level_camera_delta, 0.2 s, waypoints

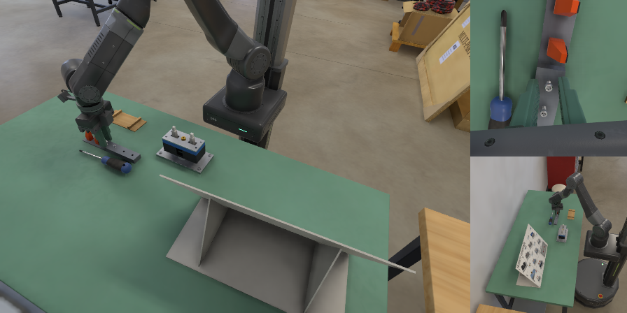R -384 576 608, 0 100 0, 18 0 98, 20. Base. Camera 612, 5 71 70, 100 -7 0

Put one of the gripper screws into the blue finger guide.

R500500500500500500480 B500500500
